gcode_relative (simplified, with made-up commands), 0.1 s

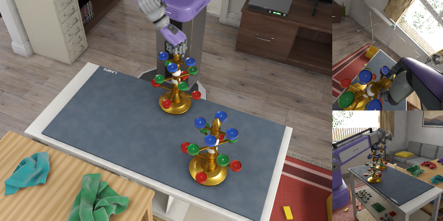R 510 374 310, 1 0 -100, -11 99 0, 15, tips 15 23 122, 15 72 123, 7 35 83, -8 31 77, -18 32 68. Base. Camera 1416 889 1163, -55 -35 -76, -53 85 0

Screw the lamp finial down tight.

G91 G1 X0.0 Y0.0 Z0.0 A0.0 B0.0 C0.0 S15.9
M100 (middle) 0.4 0.3 0.9
